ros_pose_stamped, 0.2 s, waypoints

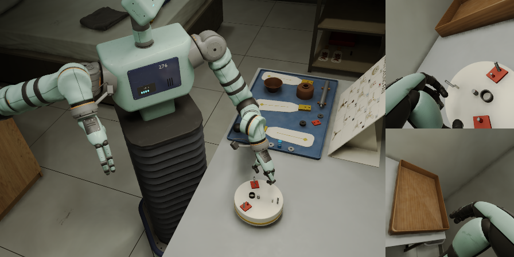R 471 -241 1282, 0 0 -100, 100 0 0, 81, tips 13 -10 103, 18 89 104, 3 90 105. L 453 233 921, -7 -9 -99, -97 -24 9, 27, tips 13 -12 91, 13 -66 92, 5 -37 62. Base. Camera 1167 -215 1938, -71 21 -67, 37 92 -10
right_pose: {position: {x: 0.4706, y: -0.2409, z: 1.2817}, orientation: {x: 0.707, y: 0.707, z: 0.001, w: 0.000}}
right_gripper: {position: 0.0806}
right_thumb: {thumb_x: 0.0126, thumb_y: -0.0103, thumb_z: 0.1033}
right_index: {index_x: 0.0178, index_y: 0.0890, index_z: 0.1043}
right_middle: {middle_x: 0.0034, middle_y: 0.0896, middle_z: 0.1053}
left_pose: {position: {x: 0.4535, y: 0.2327, z: 0.9208}, orientation: {x: 0.788, y: -0.614, z: -0.001, w: 0.058}}
left_gripper: {position: 0.0274}
left_thumb: {thumb_x: 0.0128, thumb_y: -0.0117, thumb_z: 0.0906}
left_index: {index_x: 0.0134, index_y: -0.0665, index_z: 0.0916}
left_middle: {middle_x: 0.0055, middle_y: -0.0369, middle_z: 0.0624}
base: {forward: 0.0000, left: 0.0000, turn_left: 0.000}

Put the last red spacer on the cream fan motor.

right_pose: {position: {x: 0.4709, y: -0.2405, z: 1.2816}, orientation: {x: 0.707, y: 0.707, z: 0.000, w: -0.001}}
left_pose: {position: {x: 0.4219, y: 0.2870, z: 0.9174}, orientation: {x: 0.786, y: -0.616, z: -0.003, w: 0.059}}
left_gripper: {position: 0.0279}
left_thumb: {thumb_x: 0.0132, thumb_y: -0.0117, thumb_z: 0.0902}
left_index: {index_x: 0.0140, index_y: -0.0668, index_z: 0.0921}
left_middle: {middle_x: 0.0055, middle_y: -0.0367, middle_z: 0.0619}
base: {forward: 0.0004, left: -0.0001, turn_left: -0.001}
